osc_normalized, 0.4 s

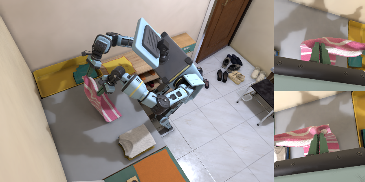R 669 -111 662, 57 18 -80, 11 -98 -14, 4. L 668 73 666, 58 -17 -79, -9 -99 14, 4. Base. Camera 871 859 1754, -31 -51 -80, -88 48 4

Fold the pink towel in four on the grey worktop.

[0.164, 0.002, -0.173, -0.024, -0.001, -0.014, 1.00, 0.163, 0.000, -0.177, 0.020, 0.003, 0.005, 1.00, 0.000, 0.000, 0.000]
